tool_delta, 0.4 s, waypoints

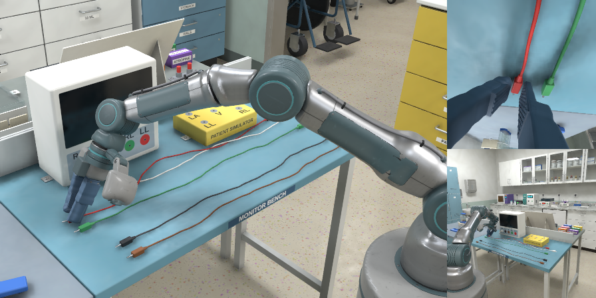R -314 786 1026, -40 85 -34, 54 -8 -84, 17. Base. Camera 805, 1 50 86, 100 -3 0

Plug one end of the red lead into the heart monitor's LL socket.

R501500503500500500483 B500500500
